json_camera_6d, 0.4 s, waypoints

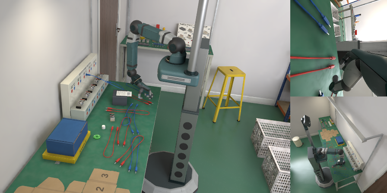R 2 26 2057, -3 98 -17, 99 5 9, 26, tips 17 18 106, 16 75 108, 6 43 74. Base. Camera 1824, 8 -88 -47
{"arm": {"position": [0.002, 0.026, 2.057], "rotation": [-0.099, 0.168, 0.981, 0.995, 0.046, 0.093], "gripper": 0.026, "thumb": [0.017, 0.018, 0.106], "index": [0.016, 0.075, 0.108], "middle": [0.006, 0.043, 0.074]}, "base": [0.000, 0.000, 0.000]}

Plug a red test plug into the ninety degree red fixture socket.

{"arm": {"position": [0.017, 0.067, 2.065], "rotation": [-0.098, 0.170, 0.981, 0.995, 0.047, 0.091], "gripper": 0.026, "thumb": [0.017, 0.018, 0.106], "index": [0.016, 0.076, 0.108], "middle": [0.006, 0.043, 0.074]}, "base": [0.000, 0.000, 0.000]}
